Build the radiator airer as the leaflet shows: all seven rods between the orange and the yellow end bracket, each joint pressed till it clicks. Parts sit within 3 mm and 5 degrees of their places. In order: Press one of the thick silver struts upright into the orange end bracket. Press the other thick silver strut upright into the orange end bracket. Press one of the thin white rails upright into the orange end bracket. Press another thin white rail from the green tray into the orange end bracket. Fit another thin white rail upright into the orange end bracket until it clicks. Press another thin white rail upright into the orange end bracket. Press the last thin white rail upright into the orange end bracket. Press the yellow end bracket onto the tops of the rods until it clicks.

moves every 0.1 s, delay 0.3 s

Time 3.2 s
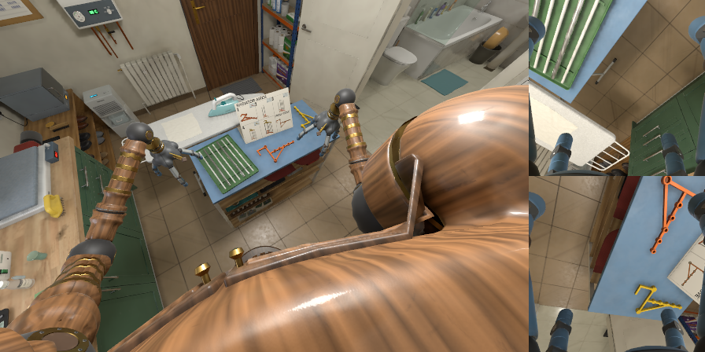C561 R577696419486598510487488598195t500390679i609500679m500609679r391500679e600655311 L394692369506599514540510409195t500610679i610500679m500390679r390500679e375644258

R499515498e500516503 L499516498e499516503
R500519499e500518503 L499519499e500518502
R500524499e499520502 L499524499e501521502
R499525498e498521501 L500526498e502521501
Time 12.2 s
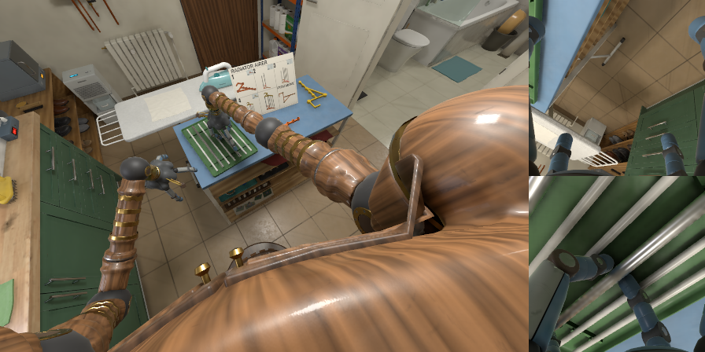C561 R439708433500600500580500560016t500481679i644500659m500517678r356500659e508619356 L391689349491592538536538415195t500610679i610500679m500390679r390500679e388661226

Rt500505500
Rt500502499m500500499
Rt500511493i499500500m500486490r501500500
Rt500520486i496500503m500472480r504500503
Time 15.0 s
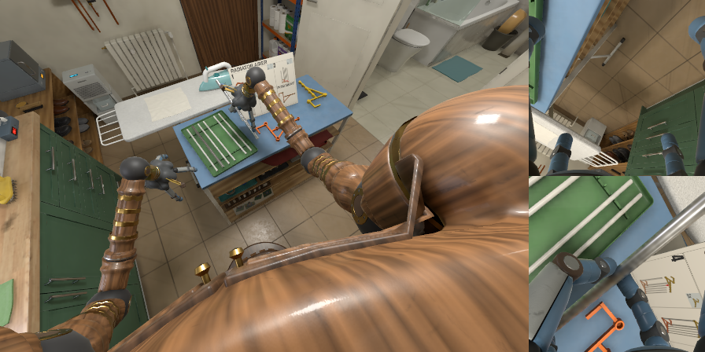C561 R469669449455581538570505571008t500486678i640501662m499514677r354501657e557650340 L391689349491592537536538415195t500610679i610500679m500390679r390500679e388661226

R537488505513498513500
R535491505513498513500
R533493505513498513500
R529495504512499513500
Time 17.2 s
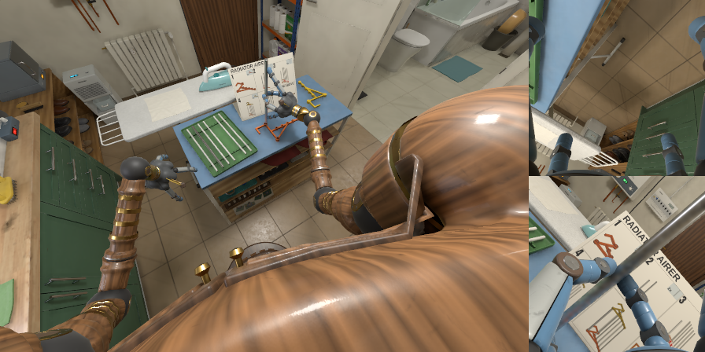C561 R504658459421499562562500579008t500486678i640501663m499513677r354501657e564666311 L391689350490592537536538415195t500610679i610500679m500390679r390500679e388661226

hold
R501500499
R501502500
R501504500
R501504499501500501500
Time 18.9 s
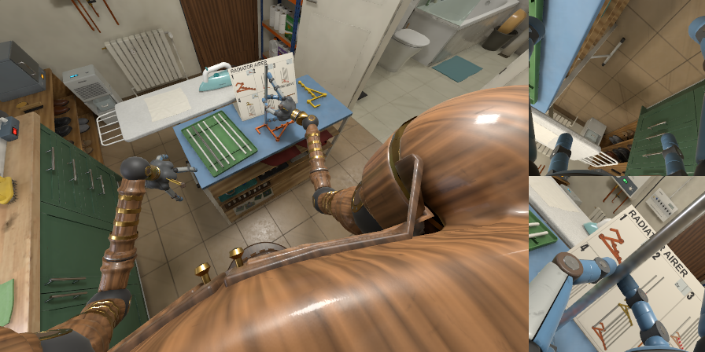C561 R505664459421498562562500579008t500486678i640501663m500513677r354500657e564666311 L391689350491592537536538415195t500610679i610500679m500390679r390500679e388661226

R500513499
R500500500
hold
hold
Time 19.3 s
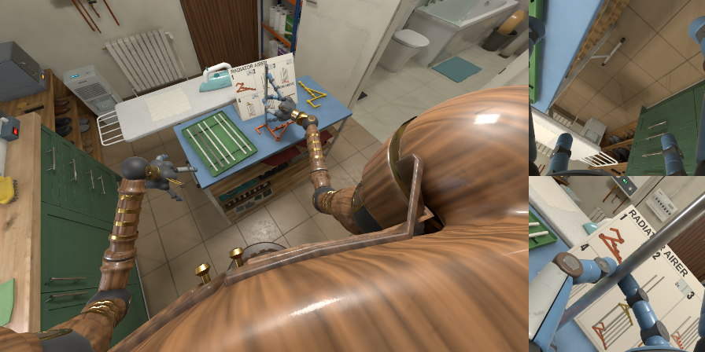C561 R505665460421498562562500579008t500486678i640501663m501513677r355500657e564666313 L391689350491592538536538415195t500610679i610500679m500390679r390500679e388661227

hold
hold
hold
R500499499500500500500
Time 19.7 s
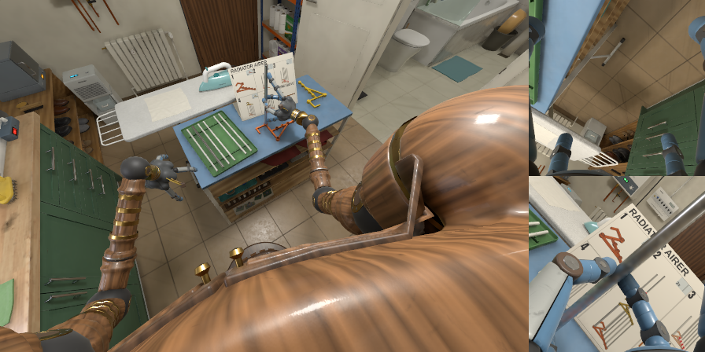C561 R505664460421499562562500579008t500486678i639501663m501513677r355500657e564666311 L391689350491592537536538415195t500610679i610500679m500390679r390500679e387661226

hold
hold
hold
hold
hold
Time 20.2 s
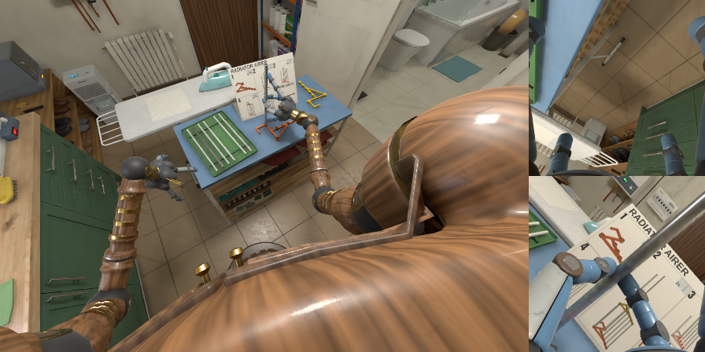C561 R505664459421498562562500579008t500486678i639501663m501514677r355501657e564666311 L391689350491592537536538415195t500610679i610500679m500390679r390500679e387661226

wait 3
Rt500518489i495499504m501475483r505500504
Rt500499500i501500500m500499500r500500501
Rm500501500r500500501
R500499499t500499499m500501499r501500500
Rt500499499m500501499r499500498
Rt500498499i499500500m500502499r499500498
Rt500497499m500503499r501500500
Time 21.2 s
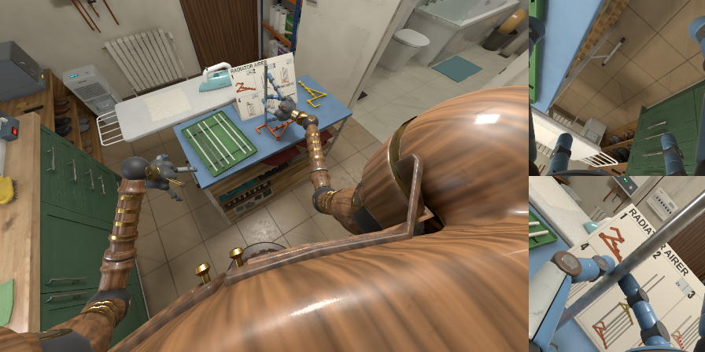C561 R505664459421498562562500579013t500483679i639501664m500516678r354501657e563666311 L391689350491592537536538415195t500610679i610500679m500390679r390500679e387661226

Rt500498500i501500499r499500500
hold
Ri505500496r499500499
R506499494
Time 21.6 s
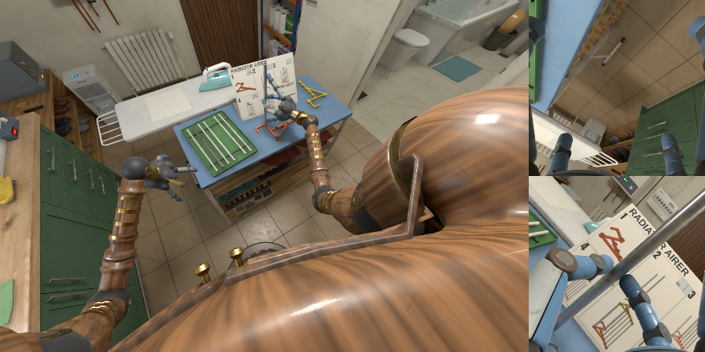C561 R505664459421498562562500579019t500480678i634501667m500519677r355501657e564666311 L391689350490592537536538415195t500610679i610500679m500390679r390500679e387661226

R517500484
R518499477498499497500i505500496m500500501
R509494474493499493500t500499500i507499494m500501501
R496492472489499489500i509499493m500502501r500499501
R482493470487499487500t500499501i508499493r498499500
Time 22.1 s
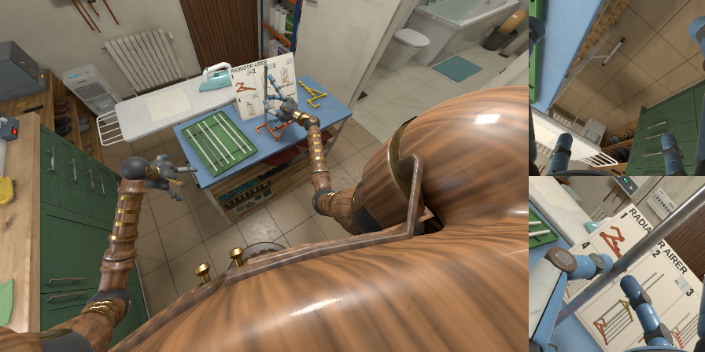C561 R509665455421499562562500579020t500480678i635501667m500519677r356501658e564668306 L391689349491592537536538415195t500610679i610500679m500390679r390500679e388661226

R470496471486500487500t500499500i508499493m500501500
R461500473486500487500t500508496i504500497m500488494r503500503
R457502475487500486500t500502500i505500496m500499501r501500500
R453504477487501486500t500505498i502500498m500493497r501500501
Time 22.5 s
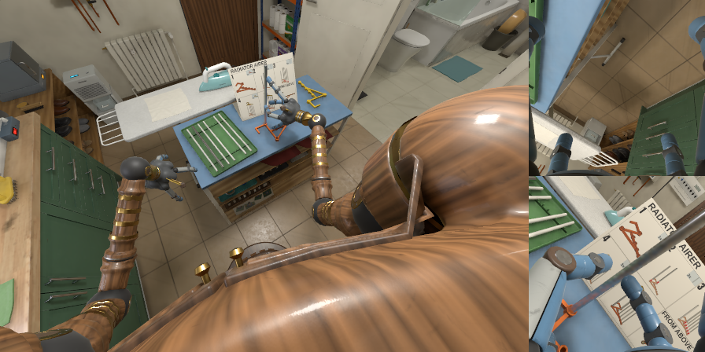C561 R503664441423526559562504579023t500479679i641500662m500521678r354500657e561671299 L391689350491592537536538415195t500610679i610500679m500390679r390500679e387661226

R451505481488502487500t500515491i498500502m500479486r505500504
R449507483488502487500t500501500i501500499m500498499r499500500e495492526
R448509485488502487500t500505497i499500500m500491495r504500503
R449510487488502488500t500491506i503500497m500513508r496500497
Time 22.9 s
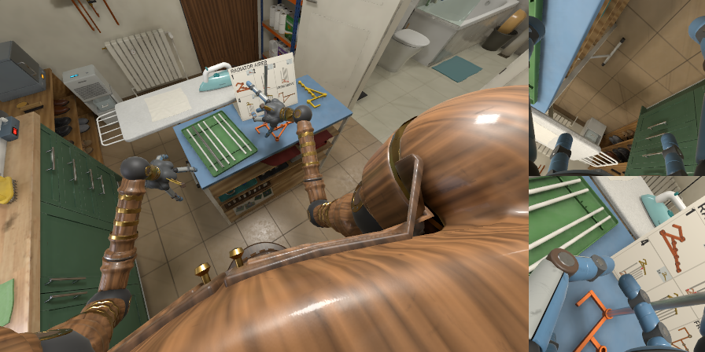C561 R486666433431549553564507577010t500484676i644500660m500514675r355500658e557670302 L391689350490592537536538415195t500610679i610500679m500390679r390500679e388661226

R448511487488502488500
R449512487488502487500
R449512488488502487500t500498501
R449513489488503487500e469470546
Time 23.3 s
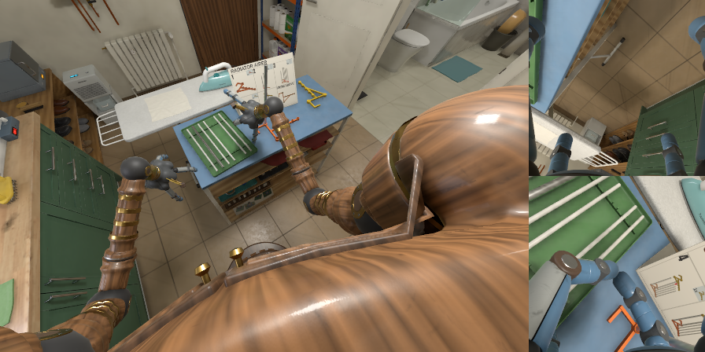C561 R463671426444570544568508573006t500485677i644500659m500511675r356500659e552665317 L391689350490592537536538415195t500610679i610500679m500390679r390500679e388661226

R451515489488503487500e463466543
R454517490488503487500e457464538
R458517490488503487500
R462518491488503487500
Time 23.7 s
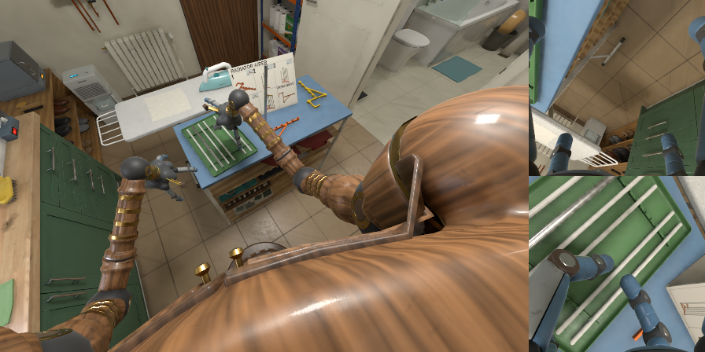C561 R441678421462587531572507569018t500481679i646500658m500519679r354500658e539652336 L391689349490592537536538415195t500610679i610500679m500390679r390500679e388661226

R468519492489502488500
R477520493490502489500
R483520495491503490500
R489520497493502492500
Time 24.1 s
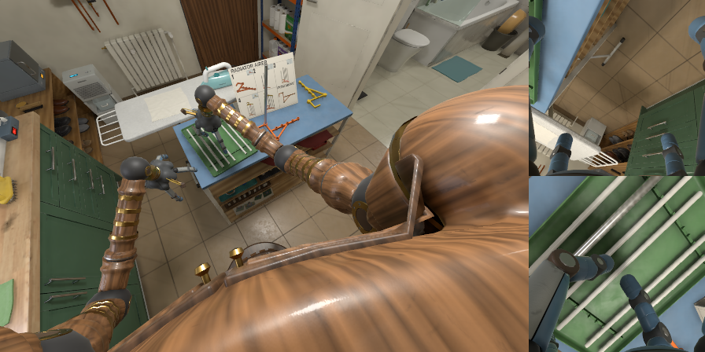C561 R424688417483597515577504564018t500481679i646500658m500519679r354500658e517636347 L391689349490592537536538415195t500610679i610500679m500390679r390500679e388661226

R494519498494502494500
R499513498496501496500
hold
hold
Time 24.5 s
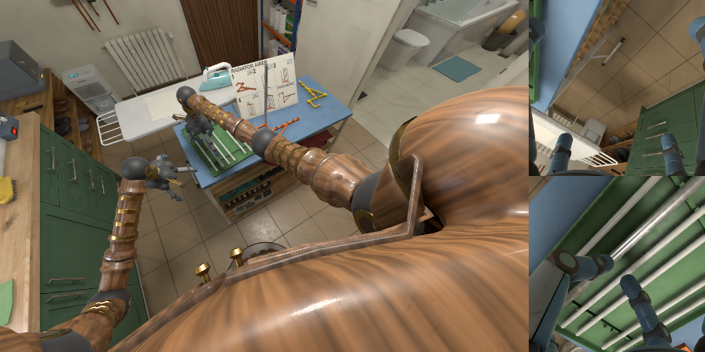C561 R417697415498600502579500561018t500481679i646500658m500519679r354500658e500621349 L392689349491592537536538415195t500610679i610500679m500390679r390500679e389661226

hold
hold
R503500499
R504500500
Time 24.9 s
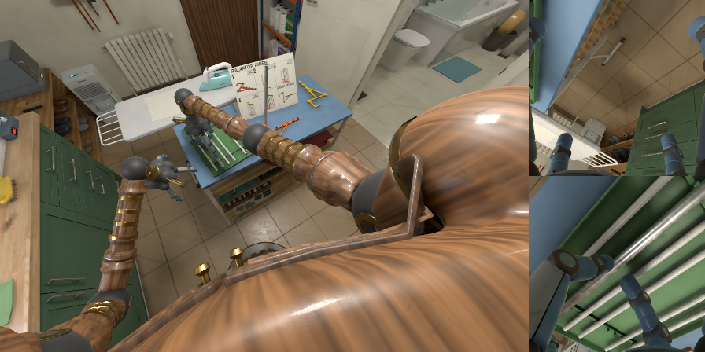C561 R416699414500600500580500561018t500481679i646500658m500519679r354500658e498619349 L392689349491592537536538415195t500610679i610500679m500390679r390500679e388661226

R504499500
hold
hold
R502500499
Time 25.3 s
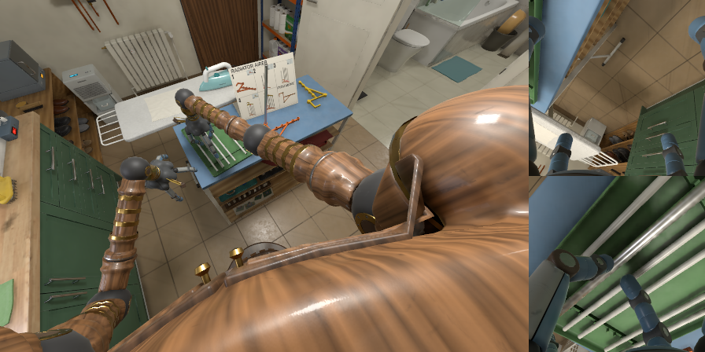C561 R417700415500600500580500560018t500481679i646500658m500519679r354500658e498620349 L392689349491592537536538415195t500610679i610500679m500390679r390500679e388661226

R502506499
R502512499
R502513499501500500500
R502511499
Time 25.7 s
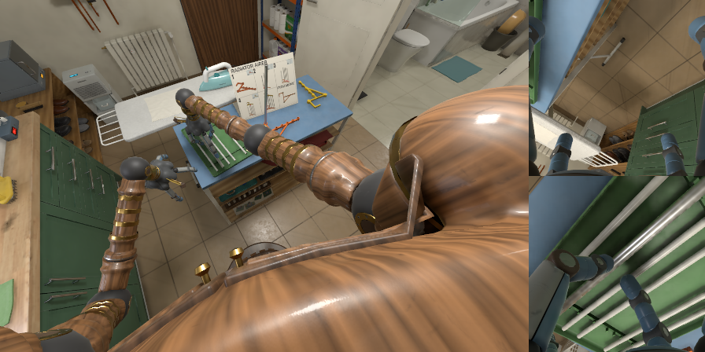C561 R417700415500600500580500560018t500481679i646500658m500519679r354500658e498620349 L392689349491592537536538415195t500610679i610500679m500390679r390500679e388661226

R502510499
R501508499
R502504499
hold
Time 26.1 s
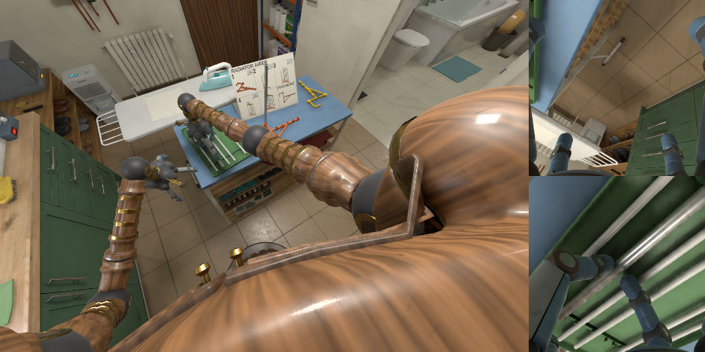C561 R417706415501600500580499560018t500481679i646500658m500519679r354500658e496620348 L392689349491592537536538415195t500610679i610500679m500390679r390500679e388661226

Rt500503500m500499501
Rt500505500m500497501
Rt500505500m500497501
R502500498t500504497m500495497
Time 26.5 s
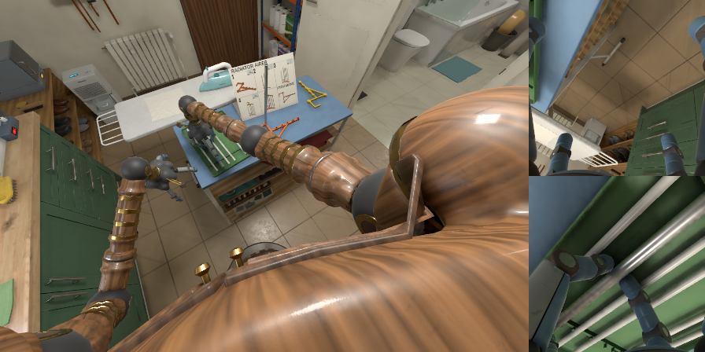C561 R417708415501600501580499561016t500481679i646500658m500517678r354500658e496620348 L392689349491592537536538415195t500610679i610500679m500390679r390500679e388661226

Rt500514491i495500505m500480487r503500503
Rt500523484i492500506m500468476r507500506
Rt500525482m500465472r508500507
Rt500525483i492500506m500465473r508500507
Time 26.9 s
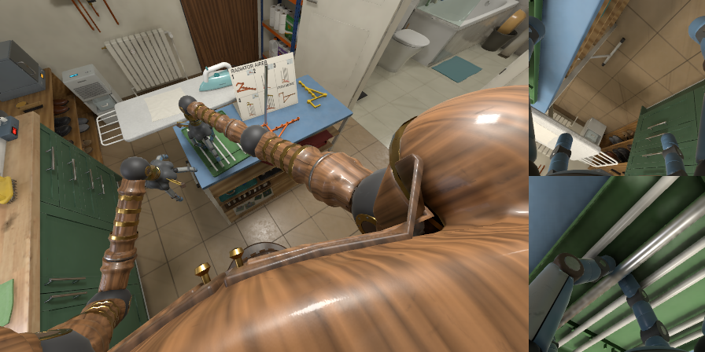C561 R417708415501600501580499561011t500485679i646500658m500515678r354500658e496620347 L392689349491592537536538415195t500610679i610500679m500390679r390500679e388661226

Rr509500507
R502498499r510500508
Rr509500508
Rr508500506
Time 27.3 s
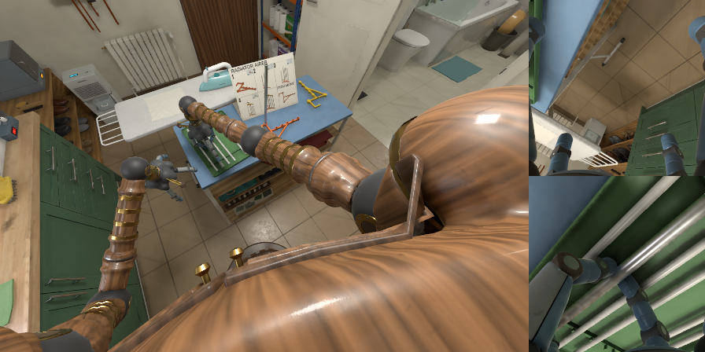C561 R417709415500600500580499560008t500486678i645500658m500514677r355500659e496620347 L392689349491592537536538415195t500610679i610500679m500390679r390500679e388661226

hold
hold
hold
hold
R502498498
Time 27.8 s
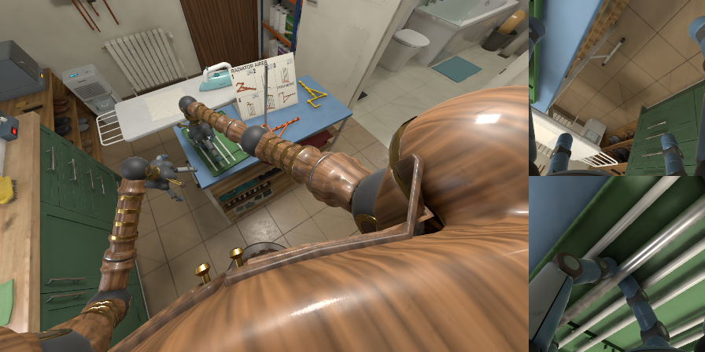C561 R417708415500600500580499560008t500486678i645500658m500514677r355500658e496620347 L392689349491592537536538415195t500610679i610500679m500390679r390500679e388661226

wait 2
R502498499
hold
R502490499t500530478m499458464
R502477498t500531477m499456462
R504471499501500502500t500531476m500456461
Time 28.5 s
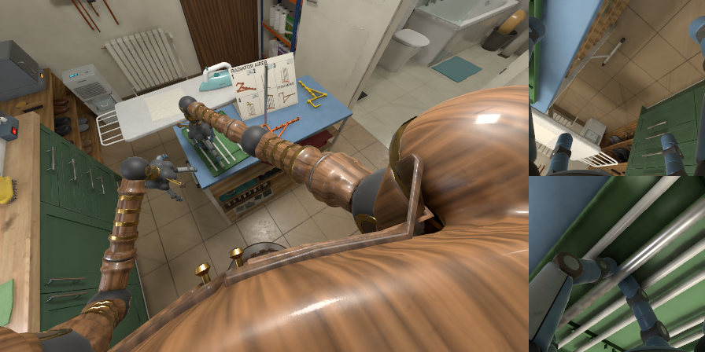C561 R417708415500600501580499560008t500486678i645500658m500514677r355500658e496620347 L392689349491592537536538415195t500610679i610500679m500390679r390500679e388661226

R509473501504499505500e525515505
R514476502506499506500e532521503
R515477502506499507500e530521500
R520476503507498508500e534524497
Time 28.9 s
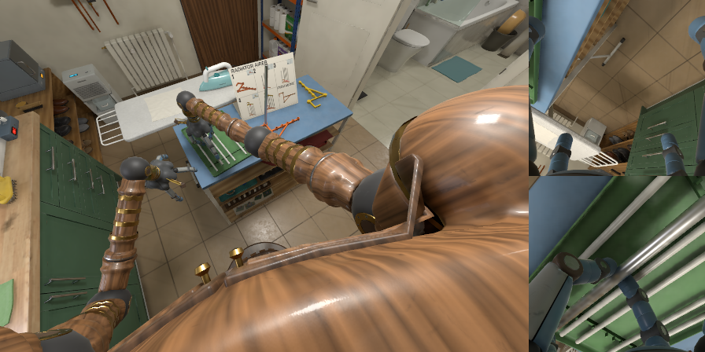C561 R418699415498600502580500561007t500487677i645500658m500514677r355500658e504625349 L392689349491592537536538415195t500610679i610500679m500390679r390500679e389661226

R527473505509498509500
R532470506510498510500
R538468506511498511500
R542468506512499512500
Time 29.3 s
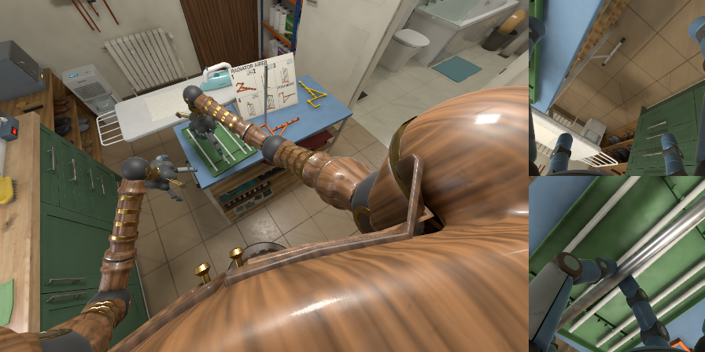C561 R425689417486598514578502563007t500487677i645500658m500514677r355500658e521638346 L392689349491592537536538415195t500610679i610500679m500390679r390500679e388661225

R544470505513499512500
R545473504513498512500e538528471
R546475503513499512500e535526466
R547477503513499512500
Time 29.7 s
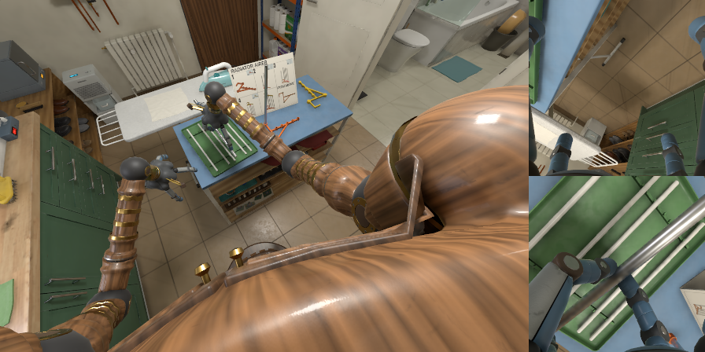C561 R440674420469590530576504565007t500487677i645500658m500514677r355500658e540652336 L391689349491592538536538415195t500610679i610500679m500390679r390500679e388661225

R547480501513499512500
R548484501514500512500
R549486501514500511500
R551489500513500511500
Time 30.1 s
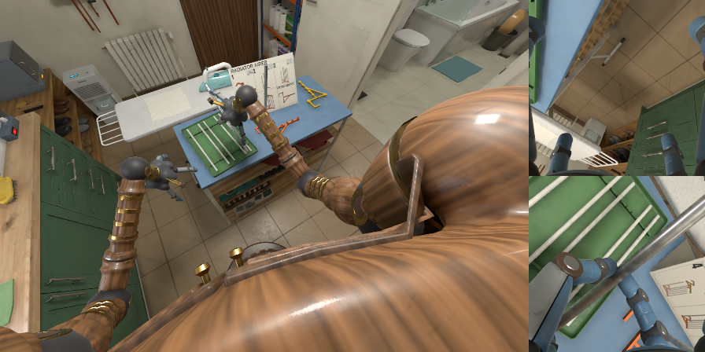C561 R462662422451573548573505568007t500487677i645500658m500514677r355500658e552664318 L391689349491592537536538415195t500610679i610500679m500390679r390500679e388661226

R552492500513500512500
R552494501514500512500
R553496501514501512500
R553500502514501512500
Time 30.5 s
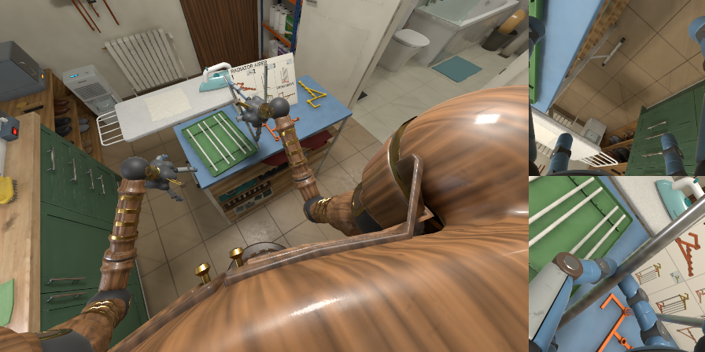C561 R484656423439552561572504569007t500487677i645500658m500514677r355500658e555672295 L391689350491592537536538415195t500610679i610500679m500390679r390500679e388661226

R552502504513501512500
R550504505513501511500
R546506506514501511500
R536506506512501510500
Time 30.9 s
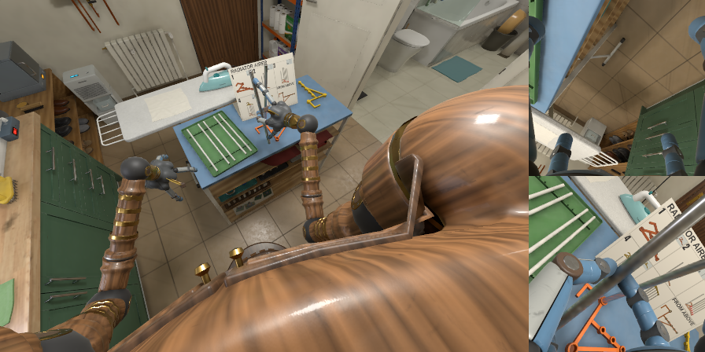C561 R504655425433529569572502569007t500487677i645500658m500514677r355500658e552675279 L391689350491592537536538415195t500610679i610500679m500390679r390500679e388661226

R521506506509501508500
R509504504506501505500
R503501501503500502500t500530477i492500506m500456460r508500506
R501499499501500501500
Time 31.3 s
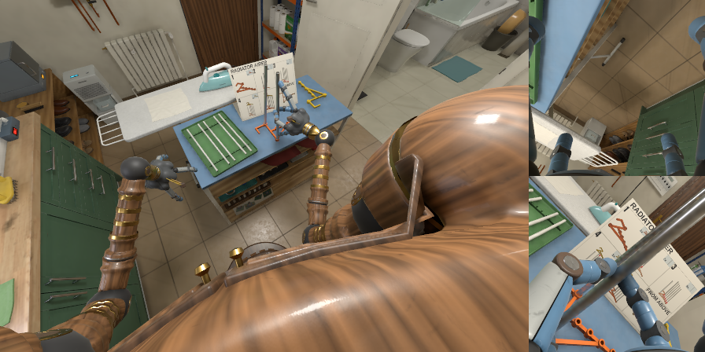C561 R521656428432505573573501568007t500487677i645500658m500514677r355500658e551675276 L391689350491592537536538415195t500610679i610500679m500390679r390500679e387661226

hold
hold
hold
hold
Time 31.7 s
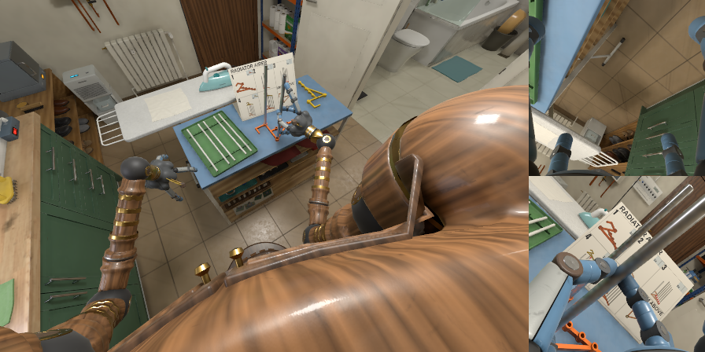C561 R523657429432500573573500568007t500487677i645500658m500513677r355500658e552675276 L391690350491592537536538415195t500610679i610500679m500390679r390500679e388661226

R498500499
hold
hold
hold
R500500499
